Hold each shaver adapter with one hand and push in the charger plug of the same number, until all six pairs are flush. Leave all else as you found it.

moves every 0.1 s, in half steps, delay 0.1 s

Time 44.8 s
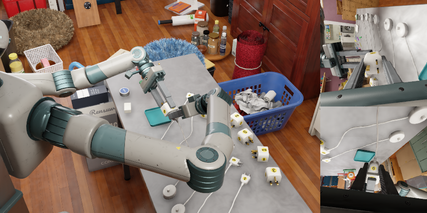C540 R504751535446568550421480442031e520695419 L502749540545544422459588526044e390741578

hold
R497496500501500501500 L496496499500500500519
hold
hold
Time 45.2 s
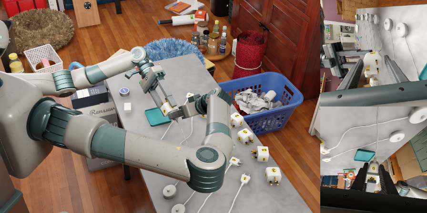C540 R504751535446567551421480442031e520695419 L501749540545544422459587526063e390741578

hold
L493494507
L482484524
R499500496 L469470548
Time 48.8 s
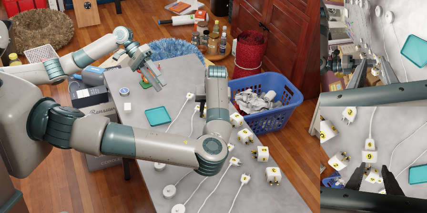C540 R539765552498596527400496508047e526712447 L495738563559557443455582536037e378736592

R456492640477532506500 L527498519533464487500
R456494640477532503500 L527494519531464486500
R456494640479532501500 L527494516531464483500
R457498636479530501500 L525492517531466483500
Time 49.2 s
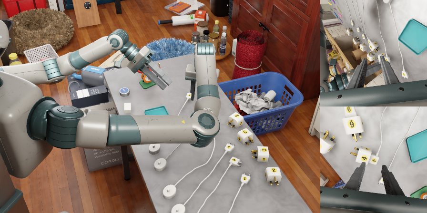C540 R532765577498599514404494528047e524718481 L500738567573561469453577542037e376736594

R460506627480528500500 L524492518528468483500e501510493
R466522607484524499500 L521490516524472482500e504512490
R477542571489518497500 L517492511520476483500
R487554535 L513492507516482487500
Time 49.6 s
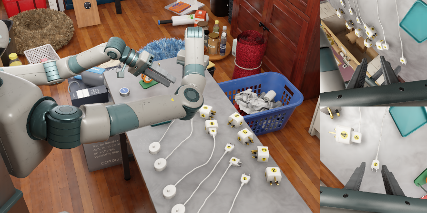C540 R526767598498600502410498543047e513716512 L505737570582557493452575546037e376738593

R496550510 L508492503510488490500
R499534501 L506494503507492493500
hold
R497504500
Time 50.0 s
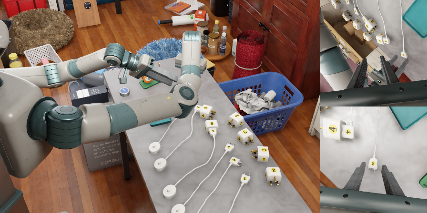C540 R525774601499600500411499546047e509718518 L507737571585552503453574547037e377740591

hold
hold
hold
hold
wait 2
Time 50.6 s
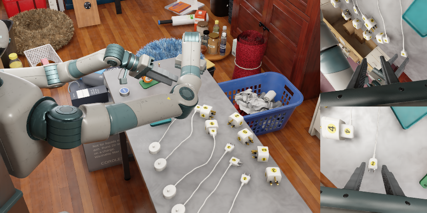C540 R525775601499600501411499546047e509719518 L507737571585552503453575547037e377741591

hold
R499502496
R500510494
R500520494
R499526496
R500526497
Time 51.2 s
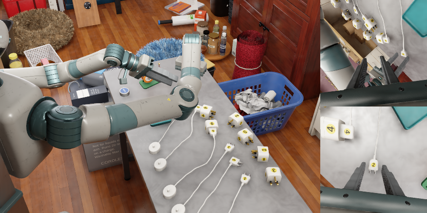C540 R525777601499600501411499546047e509720517 L507737571585552503453575547037e377741591

R499522499
R499514499
R496508499
hold
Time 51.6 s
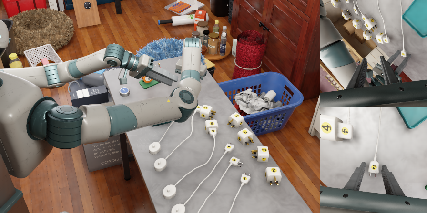C540 R525781600499600501411499546047e509722517 L507737571585552503453575547037e377740591

hold
hold
R499496499500500500472
hold
R499498499
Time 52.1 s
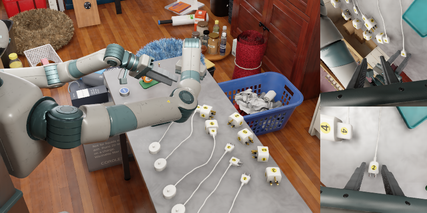C540 R525782600499600501411499546032e509723517 L507737571585552503453575547037e377741591

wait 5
R496498499
hold
hold
R497498500
hold
hold
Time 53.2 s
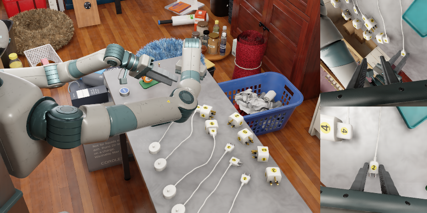C540 R525782600499600501411499546031e509723517 L507737571585552503453575547037e377741591

R496486499
R494470494e506482500
R492438489501502501500
R490412479503508503500
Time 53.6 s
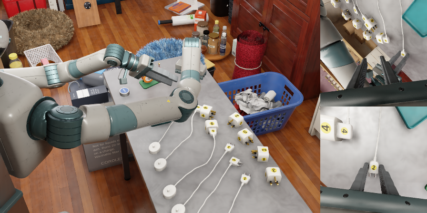C540 R525780600499600501411499546031e509722516 L507737571585552503453575547037e377741591

R486400466510528513500
R485404453517548523500
R483424443521562535500
R485440442521568541500
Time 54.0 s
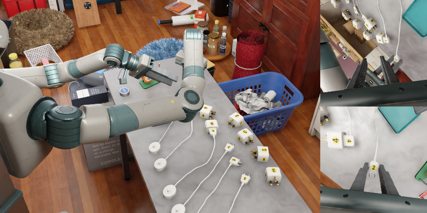C540 R524767597496600505416495554031e514718509 L507737571585552503453575547037e377741591

R486452443517570545500
R486456446514568548500
R486458446511566551500e520522404
R486458446510564552500e517518401
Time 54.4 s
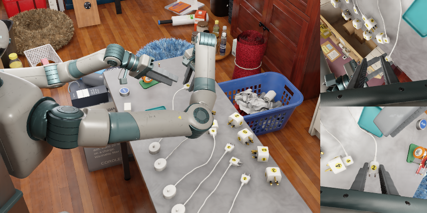C540 R522756586476594523453468582031e520722492 L507737571585552503453574547037e377741591

R488458448507560552500
R489460452504554552500
R490466459503544545500
R490472467501534538500
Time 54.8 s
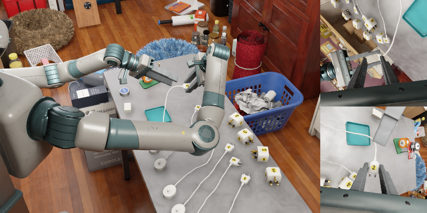C540 R520749577461583539497456590031e523724475 L507737571585552503453575547037e377740591

R492480477501522527500
R494486486499514518500
R496492493
hold
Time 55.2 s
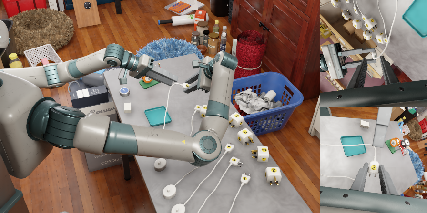C540 R519746573453575547520457588031e524726466 L507737571585552503453575547037e377741591

hold
L506504500500498500500
L517510500
L531520500
